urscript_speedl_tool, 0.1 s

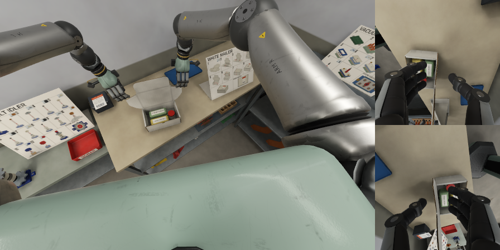R -46 530 568, -17 98 -10, 29 -5 -96, 44, tips 0 -32 145, 23 30 147, 0 30 146, -23 30 147. L -353 527 476, 20 98 5, -33 2 95, 45, tips 0 32 145, 23 -30 147, 0 -30 146, -23 -30 146. Base. Head -11 62. Camera 770, 0 88 47, 100 0 0

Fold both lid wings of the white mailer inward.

speedl(in_tool([-0.005, -0.017, 0.002, 0.00, -0.04, -0.08]), a=5) # right
rq_move(167) # right
set_thumb([0.000, 0.000, 0.000]) # right
set_index([0.000, 0.000, 0.000]) # right
set_middle([0.000, 0.000, 0.000]) # right
set_ring([0.000, 0.000, 0.000]) # right
speedl(in_tool([0.003, 0.002, 0.001, 0.00, 0.00, 0.00]), a=5) # left
rq_move(164) # left
set_thumb([0.000, 0.000, 0.000]) # left
set_index([0.000, 0.000, 0.000]) # left
set_middle([0.000, 0.000, 0.000]) # left
set_ring([0.000, 0.000, 0.000]) # left
set_base([0.000, 0.000, 0.00])
set_head([0.00, 0.00])
